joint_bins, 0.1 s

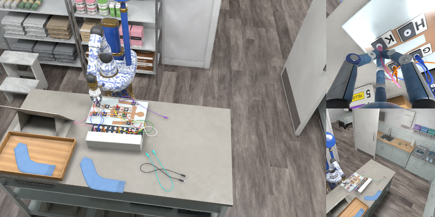R joints -6 15 -9 127 4 39 -33, 408 -10 72, -1 1 -100, 89 45 0, 0, tips 0 -10 146, 8 5 146, -5 3 145. Torso joints 526. Base. Camera 1869 645 1796, -64 -6 -76, -11 99 1

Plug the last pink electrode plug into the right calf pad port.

128 129 128 129 128 127 127 47 128 128 128 127 127 127 129 128 127 128 128 128 128
